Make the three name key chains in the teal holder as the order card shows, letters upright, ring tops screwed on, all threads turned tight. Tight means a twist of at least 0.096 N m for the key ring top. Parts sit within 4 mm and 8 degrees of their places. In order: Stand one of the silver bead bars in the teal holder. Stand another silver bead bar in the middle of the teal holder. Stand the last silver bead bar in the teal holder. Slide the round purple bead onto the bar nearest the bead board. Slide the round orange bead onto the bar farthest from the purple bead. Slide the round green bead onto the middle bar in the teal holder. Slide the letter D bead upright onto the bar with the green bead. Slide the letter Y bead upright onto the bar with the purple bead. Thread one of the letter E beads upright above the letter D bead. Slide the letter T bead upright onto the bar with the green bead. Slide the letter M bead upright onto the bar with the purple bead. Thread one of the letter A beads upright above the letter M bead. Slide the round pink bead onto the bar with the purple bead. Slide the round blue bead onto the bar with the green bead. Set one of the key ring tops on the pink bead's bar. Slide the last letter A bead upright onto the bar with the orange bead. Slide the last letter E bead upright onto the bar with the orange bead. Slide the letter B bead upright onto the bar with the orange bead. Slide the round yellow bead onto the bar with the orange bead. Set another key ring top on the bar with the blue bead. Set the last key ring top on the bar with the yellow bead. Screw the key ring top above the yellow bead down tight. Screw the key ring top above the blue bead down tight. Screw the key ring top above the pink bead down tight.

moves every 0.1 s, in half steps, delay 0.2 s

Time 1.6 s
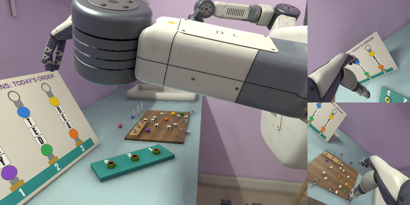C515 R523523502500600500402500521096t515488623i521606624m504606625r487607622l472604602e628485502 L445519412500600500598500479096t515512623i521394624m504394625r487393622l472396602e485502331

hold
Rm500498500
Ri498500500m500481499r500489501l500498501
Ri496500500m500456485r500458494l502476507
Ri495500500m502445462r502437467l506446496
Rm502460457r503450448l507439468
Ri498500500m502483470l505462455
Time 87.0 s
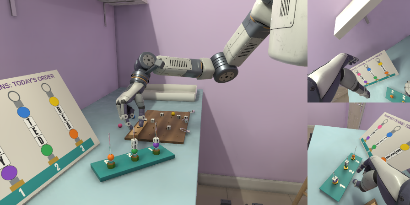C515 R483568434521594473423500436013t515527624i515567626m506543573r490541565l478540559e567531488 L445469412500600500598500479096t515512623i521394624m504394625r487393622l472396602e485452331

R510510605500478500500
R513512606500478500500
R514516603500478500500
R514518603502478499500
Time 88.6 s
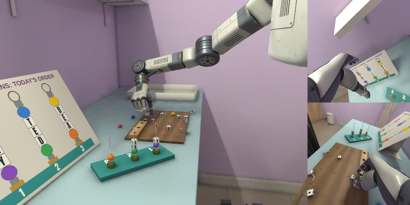C515 R493581499532594487464500407012t515527624i515567626m506543574r490540566l478539560e552515494 L445469412500600500598500479096t515512623i521394624m504394625r487393622l472396602e485452331

hold
R506512498
R511524496
R511526496
R508520497t500504500i500494500
R504512499500498500500
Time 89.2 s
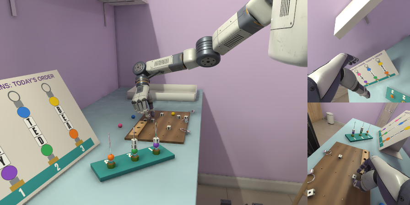C515 R494583498532594488464500407012t515527624i515567626m506543574r490540566l478539560e553516494 L445469412500600500598500479096t515512623i521394624m504394625r487393622l472396602e485452331

R502508499t499504500i500494500
Rt500503500i501494500
Rt500503500i501494500
Rt500504500i501493500
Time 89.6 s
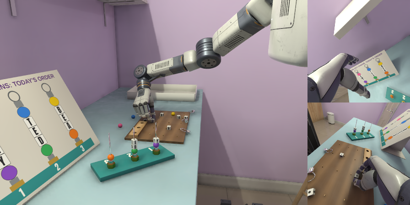C515 R496586498532594488464500407006t515531624i516561626m506543574r490540566l478539560e553517493 L445469412500600500598500479096t515512623i521394624m504394625r487393622l472396602e485452331

Rt500503499i500495498
R500498500t500508497i501491496m500500498r500501498l501501498
R500488500t501513495i502488494m500500497r500500497
R499474498500502500500t501510497i501492497m500500497r500500497l501500497
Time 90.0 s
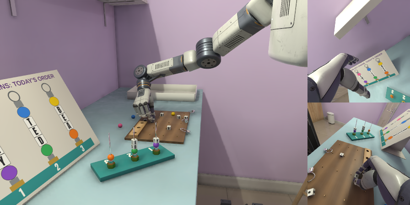C515 R496586498532594488464500407004t515532625i516557627m506543574r490540566l478539560e553517493 L445469412500600500598500479096t515512623i521394624m504394625r487393622l472396602e485452331

R498464482500508500500t501505499i501496499m500500497r500500497l500500497
R496460461500514500500m500500497r500500497
R492456437498518501500m500500497r500500497l500500498e554508519
R488454415498522501500i501494498m500500497r500501498l500501498
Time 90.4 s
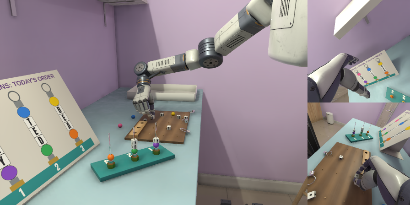C515 R495582496532594487462500407003t515533624i516557626m506543571r490540562l479539557e557517496 L445469412500600500598500479096t515512623i521394624m504394625r487393622l472396602e485452331

R486456403500522500500t501507498i501493497m500500497
R485460399500522500500t501508498i501492497m500500497r499501498l500501498
R484462397498522501500t501510497i501491497m500500497l500501498
R486464397497522499500t501511497i501490497m500501498r500501498
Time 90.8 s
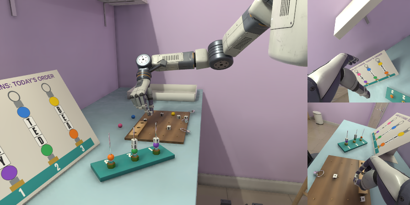C515 R493572480529594483449501414003t515532624i516557625m507544567r490541559l479540554e568520499 L445469412500600500598500479096t515512623i521394624m504394625r487393622l472396602e485452331

R486466397497520499500t501509497i501491497m500501498r500501498l500501498
R485468395498520501500t501507498i501492497
R486472397498520501500t501505499i501495498r500501500
R486472397500522500500m500500501l501499501
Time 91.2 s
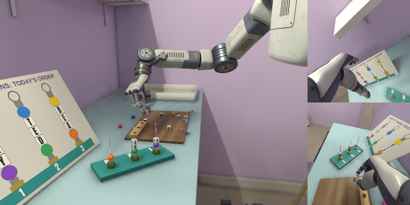C515 R490564457527594478436500423003t515533624i516557625m507545564r490542557l478541552e570523497 L445469412500600500598500479096t515512623i521394624m504394625r487393622l472396602e485452331

R485474393500522500500i501495499m500500502r500500501l501499502
R483476395498522501500r500500501
R485482401498522501500
R489488410500520500500
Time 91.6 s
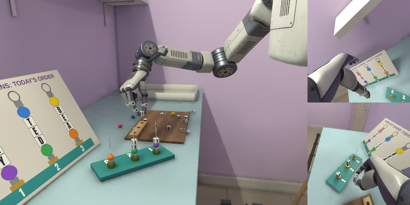C515 R487558434523594475425500434004t515532624i516558625m507545564r490542557l479541552e567527492 L445469412500600500598500479096t515512623i521394624m504394625r487393622l472396602e485452331

R490498431500518500500
R493506456500514500500
R499508479
hold
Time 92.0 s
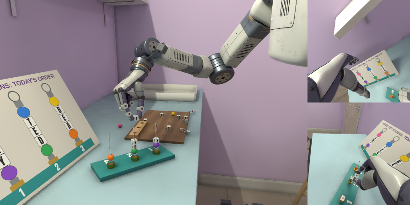C515 R484556417519594471417500444004t515533624i516558626m507545565r490542558l479541553e562532484 L445469412500600500598500479096t515512623i521394624m504394625r487393622l472396602e485452331

hold
R500500500
hold
hold
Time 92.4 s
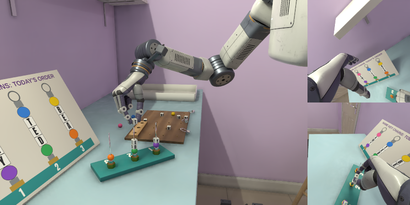C515 R483557412518594471414500448004t515533624i516558626m507545565r490542558l479541553e562533482 L445469412500600500598500479096t515512623i521394624m504394625r487393622l472396602e485452331

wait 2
R498504501
R498510501
R498512501500502500500
R498514501
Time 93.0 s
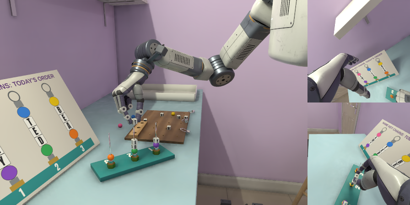C515 R483557412518594471415500448004t515533624i516558626m507545565r490542558l479541553e562533482 L445469412500600500598500479096t515512623i521394624m504394625r487393622l472396602e485452331

R498514501
R500518500
R500526500
R500534500
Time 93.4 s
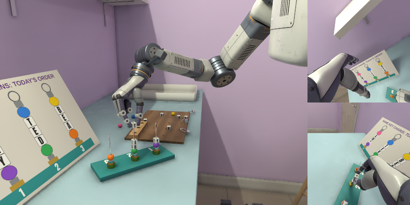C515 R483560413518594470414500449004t515533624i516558626m507545565r490542558l479541553e562534482 L445469412500600500598500479096t515512623i521394624m504394625r487393622l472396602e485452331

R500534500
R502528499t501504499i500496499
R500516500t500501500i500499500
R500508500t500499500i500501500
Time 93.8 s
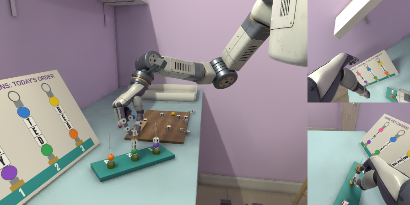C515 R483566413518594470414500449004t515533624i516558626m507545565r490542558l479541553e564536481 L445469412500600500598500479096t515512623i521394624m504394625r487393622l472396602e485452331

Rt500497500i500503500
Rt500495500i500505500
Rt500493500i499509499m500499503r500498503l500499502
Rt500497500i499506499m500499505r500499505l500500503
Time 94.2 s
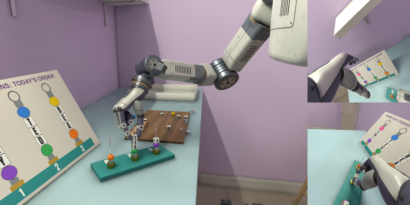C515 R483569413518594470414500449006t515531624i516559626m507545565r490542558l479541553e565536480 L445469412500600500598500479096t515512623i521394624m504394625r487393622l472396602e485452331

Rm500501504l500499503
R499496503t500502500m499501504r500501503l500500503
R496486518500504500500t500501500r500500502
R493476541500510500500i500499500r500500502l500500502
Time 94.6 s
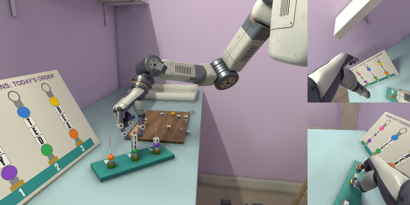C515 R483569413518594470414500449014t515526624i515567625m507544569r490541562l478540555e565536480 L445469412500600500598500479096t515512623i521394624m504394625r487393622l472396602e485452331

R498480571500516500500m500500502
R502492595500520500500r500499501
R507502608500522500500r500499501l500500501
R508506610500522500500m500499501
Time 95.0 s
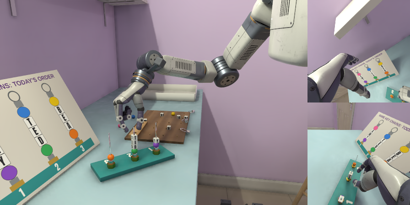C515 R482565418516594470412500453014t515527624i515567625m506545572r490541564l478540558e567534485 L445469412500600500598500479096t515512623i521394624m504394625r487393622l472396602e485452331

R510512609500522500500l501499501
R509514607500520500500
R510516609500520500500
R510518609500520500500
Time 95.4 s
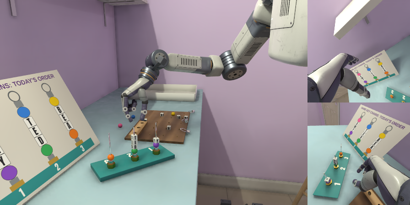C515 R483566441511594467405500468013t515527624i515567625m506544574r490540566l478540559e579529494 L445469412500600500598500479096t515512623i521394624m504394625r487393622l472396602e485452331

R512520609500520500500
R511522607500520500500
R511524607502522499500
R512526604502522499500
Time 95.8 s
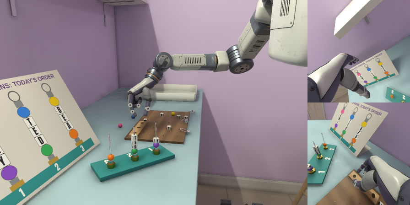C515 R485569465506594466401500483013t515527624i515566625m506543574r490540566l479539559e588523500 L445469412500600500598500479096t515512623i521394624m504394625r487393622l472396602e485452331

R511528600500522500500
R510530592500522500500
R507532568500518500500
R506530540502512499500
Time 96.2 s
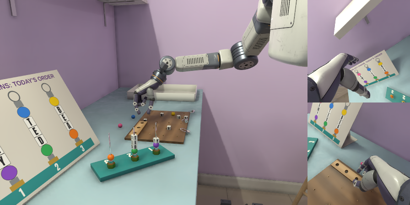C515 R487574488500594465400500499013t515527624i515566625m506543574r490540566l479539559e593520502 L445469412500600500598500479096t515512623i521394624m504394625r487393622l472396602e485452331

R502518518502508499500
hold
hold
hold
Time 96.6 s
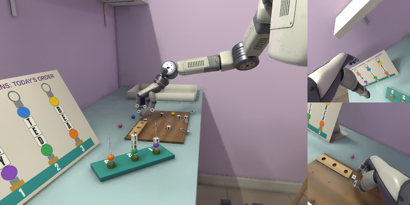C515 R489581501496594466401500511013t515527624i515566625m506543574r490540566l479539559e594521502 L445469412500600500598500479096t515512623i521394624m504394625r487393622l472396602e485452331

hold
hold
hold
R499512496
R498522490501502502500
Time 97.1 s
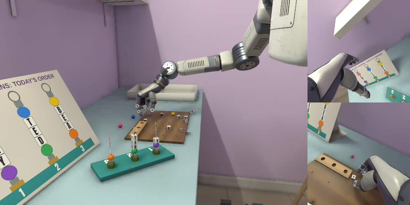C515 R488581501496594466401500512013t515527624i515566625m506543574r490540566l479539559e594521502 L445469412500600500598500479096t515512623i521394624m504394625r487393622l472396602e485452331

R498524490
R499520492t500504500i500496500
R500514494
R499508496t500504500i500496500
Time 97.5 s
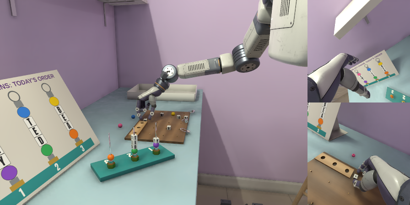C515 R488585499495594466401500512013t515527624i515566625m506543574r490540566l479539559e594523500 L445469412500600500598500479096t515512623i521394624m504394625r487393622l472396602e485452331

Rt499504500i500496500
Ri500496500
Rt500504500i501496500
Rt500504500i501495500
